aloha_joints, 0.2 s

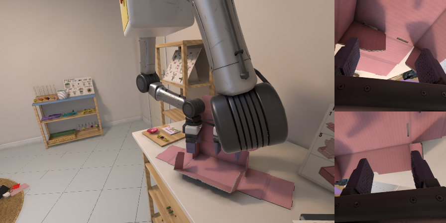R joints 0 32 -60 109 15 -81 25, 214 -135 925, 0 0 -100, 59 -80 0, 64. L joints -6 16 -63 98 3 -80 26, 149 27 888, -2 -2 -100, -61 -79 3, 93. Torso joints 654. Base. Camera -136 -646 1293, 23 92 -31, 96 -27 -7
[-0.108, 0.287, -1.106, 1.710, 0.057, -1.400, 0.461, 0.99, 0.000, 0.556, -1.050, 1.897, 0.269, -1.406, 0.437, 0.68, 0.654, 0.000, 0.000, 0.000]

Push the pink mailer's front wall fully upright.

[-0.105, 0.292, -1.099, 1.691, 0.088, -1.374, 0.445, 1.00, -0.030, 0.652, -1.026, 1.934, 0.300, -1.349, 0.415, 0.25, 0.654, 0.000, 0.000, 0.000]
